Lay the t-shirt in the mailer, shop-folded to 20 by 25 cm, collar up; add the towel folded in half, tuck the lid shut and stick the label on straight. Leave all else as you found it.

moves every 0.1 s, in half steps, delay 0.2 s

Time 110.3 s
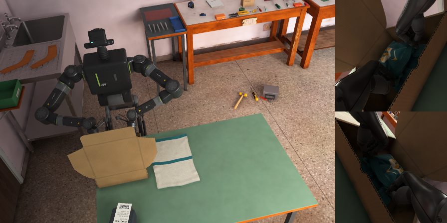C543 R374864542502600493562493422000t513552620i522545624m502554628r487547622l473549610e280812580 L411864549501600493527506596000t515454622i522448626m503451625r487453622l472451610e487791602

Lt505469481i496525487
Rt506520488i497486493m503486492r500503500l499503500 Lt504476487i497520490m502507495r500497500l499496500
Rt503499499i499502499m502499496r500508500l498512501 Lt501497497i499504497m501495498r500492500l498487501
Rt502479504i501517502m501512499r499517500l499517500 Lt500516502i499490499m501486499r499483500l499480501
Rt502474504i500519502m501513499r500514500l500513500 Lt500521503i499487499m501487500r500487500l501486500
R501498502t504471505i501515502m501509497l501505499 Lt501522504i499487499m501488501r501491499l501493499
Rt502487502i499508500m501503498r501505500l501505499 Lt500509501i500494500m500495501r501495500l501498499
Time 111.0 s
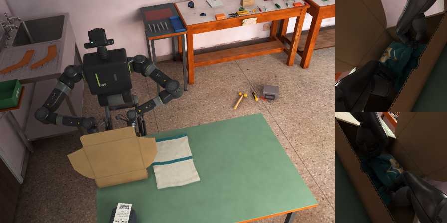C543 R374864542502600493562493422000t512545621i522552624m503562627r487559622l471562610e280812580 L411864549501600493527506596004t515460622i522442625m504441624r487441622l471435611e487791602

Rt500498501m500499499 Lt500501500i500499500
Rt499503500i499503500
Rl500501500 Li500501500
hold
hold
hold
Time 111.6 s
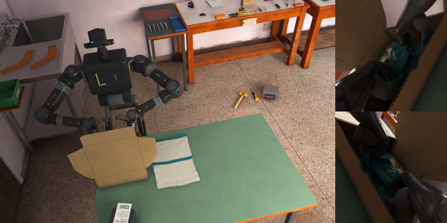C543 R374864542502600493562493422024t515527624i521566625m504567626r488566622l472569609e280812580 L411864549501600493527506596024t515473624i521434625m504433626r488434622l472432609e487791602

R501496502i500502500m500498499r499501500 L501496502
R500492500 L500492500
R500490500 L500490500502500499500
R500490500502500501500m501499500 L500490500
R500490500 L500490500
R500488500r501500500 L500490500e501486498
R500490500 L500490500
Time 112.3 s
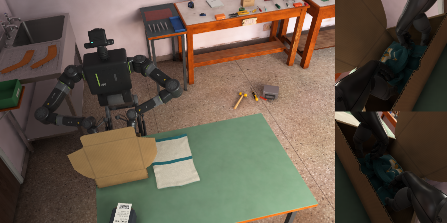C543 R374862542501600494562495422024t515527624i521567625m504566625r487567622l472569609e280811580 L411862549502600494527505596024t515473624i521434625m504433626r488434622l472432609e487789602

R500490500 L500488500502500501500
R499480498502500499500m499500500 L499480498
R501468496504500501500i500500501 L502468493502500501500
R502460491e505472486 L502460493502500501500
R504458491504500501500i500499500 L502458491504500501500
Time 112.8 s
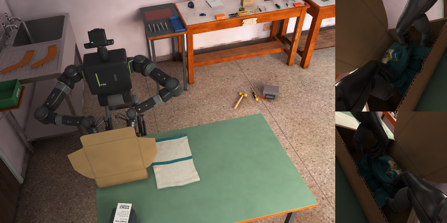C543 R374859541501600495562495422024t515527624i521567625m504566625r488567622l472569609e281810579 L411859548501600495526504596024t515473624i521434625m504433626r488434622l472432609e488787601

R502458491 L502458491
R502458491504500501500 L502458491504500501500
R502458491 L502458491504500501500
R502460491504500501500 L502460491
R501470496 L501470496502500499500
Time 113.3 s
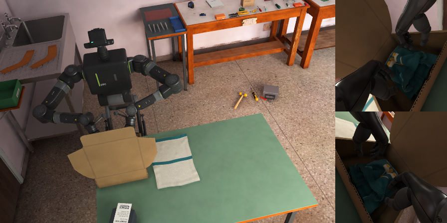C543 R375849539500600499562499422024t515527624i521566626m504566625r488567622l472569609e282804576 L412849546500600498526502596024t515473624i521434625m504433626r488434622l472432609e488780602

hold
hold
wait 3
L501500502
hold
hold
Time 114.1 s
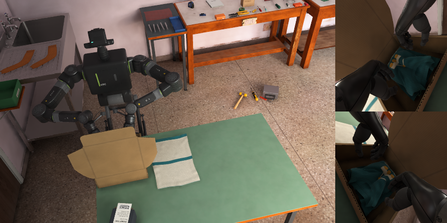C543 R375845538500600500562500422024t515527624i521566626m504566625r488567622l472569609e282801575 L412845545500600500527500596024t515473624i521434625m504433626r488434622l472432609e488777602

hold
hold
R507506486500496500500t500496500i500504500m500504500r500504500l500504500 L501506487500504500500t500505500i500495500m500496500r500495500l500495500
R511514472500494500500t500490500i500510500m500510500r500510500l500509500 L500514471500508500500t500510500i500490500m500490500r500489500l500489500e491500490
R515518465500492500500t500486500i500514500m500515500r500512500l500514500 L500518463500510500500t500515500i500485500m500485500r500485500l500485500
R515518465498490501500t500486500i500514500m500514500r500513500l500513500 L500516461500510500500t500513500i500487500m500487500r500487500l501490500
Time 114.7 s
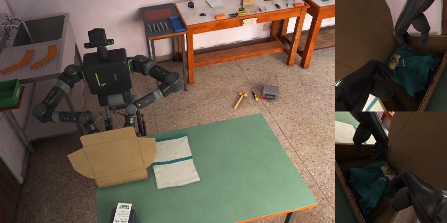C543 R376846536500600500563500423028t515525624i521569626m504568625r488569622l472571609e283801575 L412846543500600500528500596029t515475624i521431625m504431626r488431622l472429609e488777602

R515516465498490501500e521498492 L500516463500508500500l501495500
R516518467500490500500e523498492 L500518463501508502500l500496500
R515516465499492498500l500501500e523500492 L500518463498508501500
R516518467499492498500 L500518463498510501500
R513518465498492501500 L500518463498510501500
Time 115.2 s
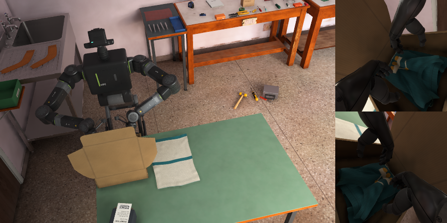C543 R380851527500600500569500428060t515510625i521584626m504584625r488584622l472586609e288802572 L412851533500600501536499593059t515490624i521416625m504416626r488416622l472414610e484778598

R514518467498492501500 L501518465500508500500
R510520477500494500500 L500520477
R507520488 L501520487500502500500
R503522495 L500522494
R503522495 L498522494
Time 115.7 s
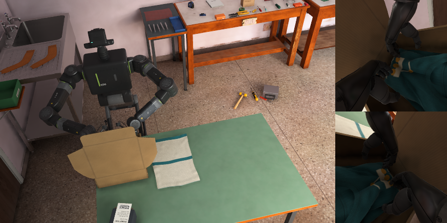C543 R383856519500600500574501432060t515509625i521584626m504584625r488584622l472587609e294804570 L412856525500600501541499591059t515490624i521416625m504416626r488415622l472413610e480781595

R502524493 L498522494
R502522493 L500522494
R501520496 L501522496
R500518500 L499518498
R500516500 L500516500
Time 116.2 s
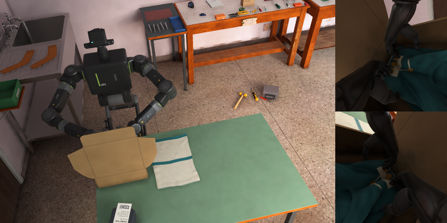C543 R384862517500600500574500432060t515509625i521584626m504584625r488584622l472587609e296807570 L412862523500600501542499591059t515490624i521416625m504416626r488415622l472413610e478785594

R500516500 L500516500
R500516500 L500518500
R501518502 L500516500e493506496
R500512500 L500512500
R498506499 L502506499
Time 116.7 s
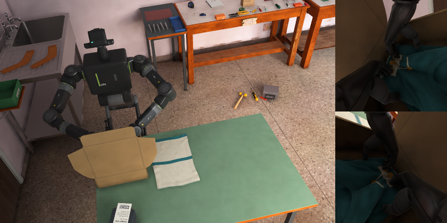C543 R384867516500600500574500433060t515509625i521584626m504584625r488584622l472587609e297809571 L412867522500600500542500591059t515490624i521416625m504416626r488416622l472413610e477788593

R497502497 L502504499
L502502499
R499502498 L502502499
R499502498 L502502499
hold
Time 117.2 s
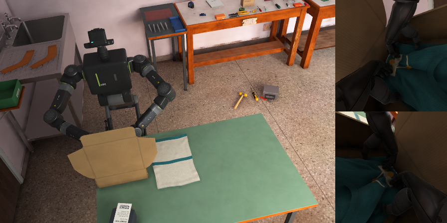C543 R384869516500600500574500432060t515509625i521584626m504584625r488584622l472587609e298810571 L413869522500600500542500591059t515490624i521416625m504416626r488416622l472413610e476789593

Rm501500500 L500500500
hold
Lm500499499
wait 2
R499492502t500502500i500498500m499498500r500497500l500497500 L501490502t500497500i500503500m500502500r500503500l500502500
R499484502t500505500i500496500m499495500r500495500l500495500 L501482502t500495500i500505500m500504501r500505500l500504500
R499478502i500496500l500495500 L499478502t500495500i500505500m500504501r500505500
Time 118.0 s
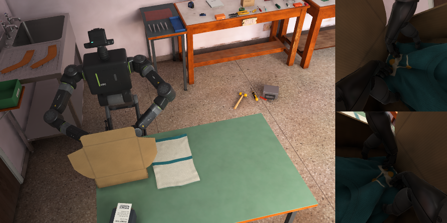C543 R383869515500600500574500432060t515509625i521584626m504584625r488584622l472586609e298810571 L413869522500600500542500591058t515490624i521417625m504416624r488416622l472414610e476789593

R501478502t500504500i500495500m500495500r500496500l500496500 L499478504t500496500i500505500m500505500r500504500l500503499
R501476504t500499500i500499500m501500500r500497500l500497500 L499478504t500494500m500502500r500505500l500506500
R499474504t501515498i500492499m500496499r500495500l500495500 L502474506t501478496i500512499m500506499r500505500l500507500
R491462506500506500500t502530493i500485497m500492498 L505462509500494500500t503465490i499518496m500510498r500505500l500506500
R486448508500510500500t500501500i500499500m500500501r499500500l500501500e479474497 L510448514500490500500t500505500i500497500m500501500r500498500l500498500
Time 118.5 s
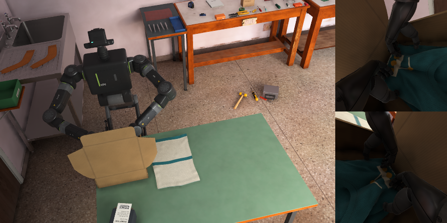C543 R383864516500600500574500432047t515516624i521578625m504578625r488577622l472578609e297808571 L413864522500600500542500591039t515478624i521426625m504422625r488424622l472422609e477786593

R482438509498514501500t499489502m500502501r500502500e476470496 L513438517500486500500e520464513
R484452509500510500500 L512452513500490500500e515470510
R493476506500506500500r500501500 L506476507
hold
hold
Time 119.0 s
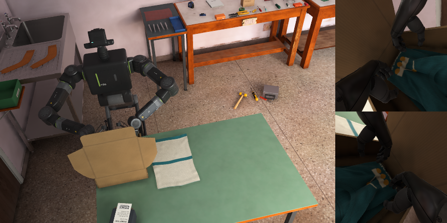C543 R380853517500600500568500427044t515518625i521576625m504577625r488577622l472579609e293803570 L415853525500600500534500594043t515482624i521423625m504424625r488423622l472420609e481780596

L499498502
hold
hold
hold
R496476501500510500500t501503500i500499500r500498500l500498500 L503478503500490500500t500498500r500503500l500503500
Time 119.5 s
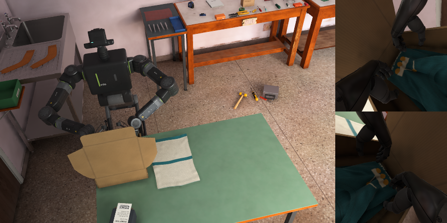C543 R380854517500600500568500426045t515517625i521576625m504577625r487577622l472579609e293803570 L415854525500600500534500594044t515483624i521423625m504424625r488422622l472420609e481780596

R492456500500518500500t501508499i500496500m500498500 L507456504500482500500t500493500i500503500m500501500
R490442501500524500500t500503500i500499500m500499500 L509442504498476501500t500498500i500502500m500502500l500501500
R490442503500524500500t500499500i500499500m500498500 L507442504500476500500t500496500i500502500m500501500l500501500
R490442503500524500500 L507444504500476500500t500502500m500501500
R492446502500522500500 L507446504499476498500
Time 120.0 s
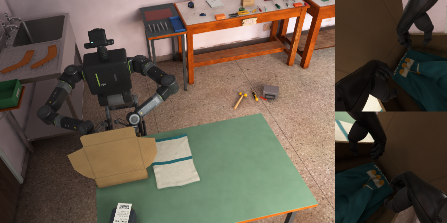C543 R378844517500600500557500418039t515521624i521574625m504575625r487575622l472577609e292799570 L417844525500600500521500598038t515478624i521425625m504425625r488425622l472423609e483776597

R494466502500514500500 L505464505499484498500e498478501
R499484502500506500500 Le495488497
L501498502
hold
hold
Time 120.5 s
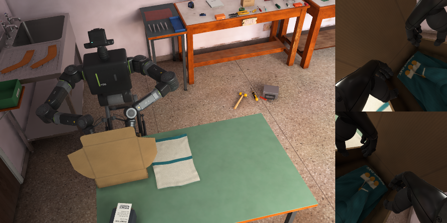C543 R377837517500600500547500412040t515519624i521574625m504574625r487575622l472577609e292797569 L418837526500600500510500600040t515480624i521426625m504426625r488425622l472423609e482772597

B500502500
B500510500
R501498502 B500520501
B500532501
B500541502
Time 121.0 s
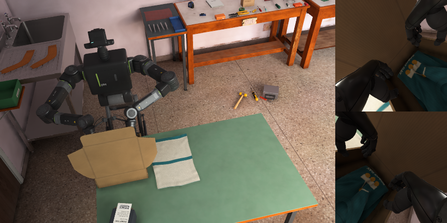C543 R379837517501600500548500412040t515519624i521574625m504574625r487575622l472577609e294797569 L419837526501600500510500600040t515480624i521426625m504426625r488425622l472423609e484772597

B500549502
B500556502
B500561502
B499564502
B499564502
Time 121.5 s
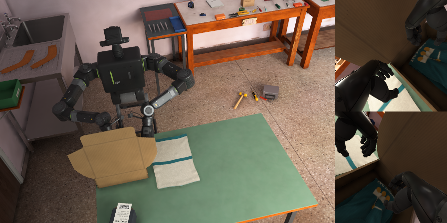C543 R405837521500600500548500412040t515519624i521574625m504574625r487575622l472577609e317797572 L446837530500600500509500600040t515480624i521426625m504426625r488425622l472423609e506772602

B500564503
B500561503
B500557502
B500550501
B500541501
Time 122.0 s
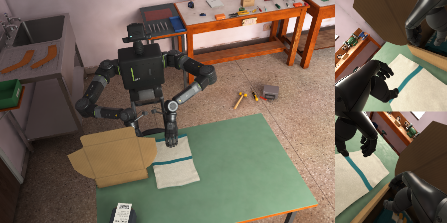C543 R442837527500600500549500413040t515519624i521574625m504574625r487575622l472577609e356797578 L483838536500600500508500600040t515480624i521426625m504426625r488425622l472423609e546772609

B500532502
B500521501
B500510500
hold
hold
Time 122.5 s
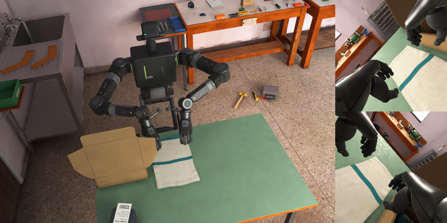C543 R458837530500600500549500413040t515519624i521574625m504574625r487575622l472577609e371797580 L498838539500600500508500600040t515480624i521426625m504426625r488425622l472423609e560772612

hold
hold
hold
hold
hold
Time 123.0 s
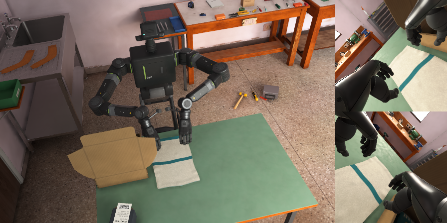C543 R457837530500600500549500413040t515519624i521574625m504574625r487575622l472577609e371797580 L497837539500600500508500600040t515480624i521426625m504426625r488425622l472423609e560772612

hold
R500520500 L499520498
R503544497500502500500 L502544493500502500500
R505560497 L504560491
R505558495500504500500 L506558490500504500500
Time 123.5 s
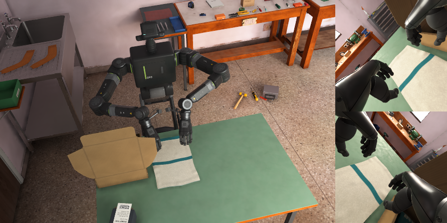C543 R457840530500600500549500413040t515519624i521574625m504574625r487575622l472577609e371797580 L497840539500600500508500600040t515480624i521426625m504426625r488425622l472423609e560772612

R503558495 L504558491
R503558497 L504556493498504501500e492530494
R503558495498502501500 L502556491e490528492
R503556497498504499500 L504554491500502500500
R501546498 L501548496
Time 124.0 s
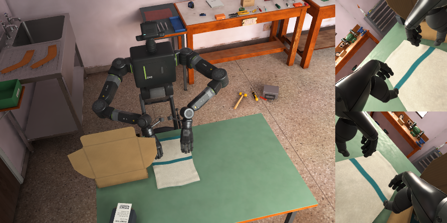C543 R458856528500600500547501412040t515519624i521574625m504574625r487575622l472577609e374806582 L499856535500600500511500599040t515480624i521426625m504426625r488425622l472423609e558782610

R500534500 L500534500
R501528502500500500500 L499528502
R501526502e506506500 L501526502498500501500
R501526502 L501526502
R499526502 L501526502
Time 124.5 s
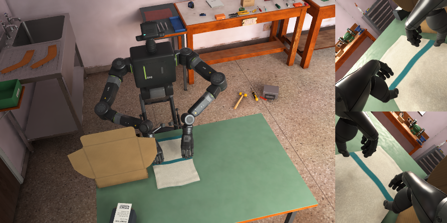C543 R459866527500600500546500411040t515519624i521574625m504574625r487575622l472577609e375810583 L499866535500600500511500599040t515480624i521426625m504426625r488425622l472423609e556787609

R499520502 L501520502
R498514501 L501512502
R500508500 L498508501
R501508502 L499510502
R501508502 L499508502
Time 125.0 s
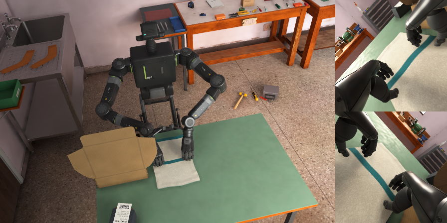C543 R459871527500600500546500411040t515519624i521574625m504574625r487575622l472577609e376813584 L499871535500600500512500599040t515480624i521426625m504426625r488425622l472423609e556791609

R499508502 L501506502
hold
hold
L501502502t500501501
hold
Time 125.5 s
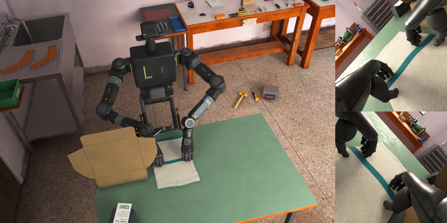C543 R459872527500600500546499411040t515519624i521574625m504574625r487575622l472577609e376813584 L499873535500600500512500599039t515480624i521426625m504426625r488425622l472423609e555792609

Ri500501500 Lm500500501
Rt500505500i500495500m500495500r500495500l500495500 L501502502t500495500i500504500m500504500r500506500l500504500
Lm500505500
Rt500505500r500495500l500495500 Lt500495500i500504500m500505500r500506500l501505500
Rt500505500i500495500m500495500r500495500l500495500 Lt500495500i500504500m500505500r500506500l501505500
Rt500505500i500495500r500495500l501495500 Lt500495500i500504500m500505500r500506500l500505500
Rt500505500i500495500m500495500r500495500l501495500 Lt500494500i500504500m500505500r500506500l500505500
Rt500505500i500494500m500495500r500495500l500495500 Lt500494500i500504500m500505500r500506500l500505500
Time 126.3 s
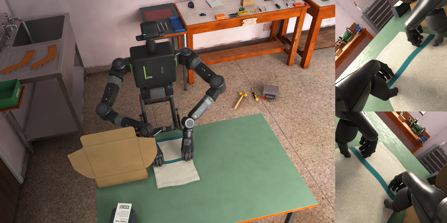C543 R459872527500600500546499411030t515524625i521569626m504568625r487568622l472570609e376813584 L499873535500600500512500599030t515476625i521430625m504432625r488434622l473430609e555792609

Rt500506500i500494500m500495500r500495500l500495500 Lt500494500i500505500m500505500r500506500l500506500
Rt500506500i500493500m500495500r500495500l500495500 Lt500494500i500505500m500505500r500506500l500506500
Rt500507500i500493500m500495500r500495500l500495500 Lt501493500i500505500m500505500r500506500l500506500
Rt500507499i500492499m500495500r500494500l500495500 Lt501493500i500505500m500506500r500506500l500506500
Rt500508499i500491499m500494500r500494500l500495500 Lt500493499i500505500m500506500r500506499l500506500
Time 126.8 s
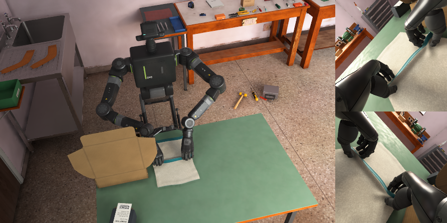C543 R459872527501600500546499411019t515528625i521563626m504563625r487561622l472563609e376813584 L499872535500600500512500599017t514469625i521436625m504438626r488443622l472438610e555792608

Rt500507499i500491499m500494499r500494500l500495500 Lt500493499i500506500m500506500r500506499l500506500
Rt500502499i499492499m500493499r500494500l500495500 Lt500493499i499506499m500506499r500505500l500506500
Ri499497499m500493499r500494500l500495500 Li499507499m500506499l501505500
Rt500506499i499495498m500498499l500495500 Lt500493499i500507499m500507499
Rt502522493i499488495m500496497 Lt500497499m500502499
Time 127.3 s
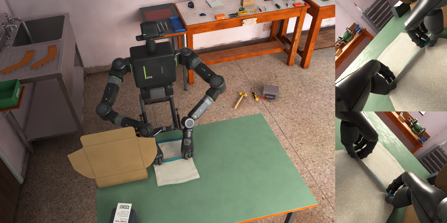C543 R459872527501600499546499411009t515532625i522555627m504557626r487552622l472555609e377813584 L499872534500600500512500599003t515462625i521443626m504445626r488452622l472448610e555792608

Rt504536485i498479491m501492495 Lt501495498i500503499m500503498
Rt505544476i498474487m501489494 Lt502479492i499511496m500507496
Rt504541478i497476488 Lt504464484i498518492m500512495
Ri497476488 Lt506455475i497524488m501514493
Rt504541477i497475488l500499500 Lt506457475
